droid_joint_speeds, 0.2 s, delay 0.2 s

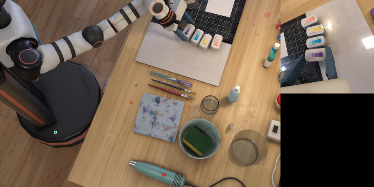R joints 68 -9 33 -34 -80 -124, 666 -236 45, 40 -45 -80, -75 -66 0, 68. Torso joints 574. Camera 302 -843 1351, 7 33 -94, 91 -41 -8

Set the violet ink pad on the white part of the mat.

[-0.74, 0.03, 1.59, 0.11, -0.53, -0.80, 0.33, 0.000]
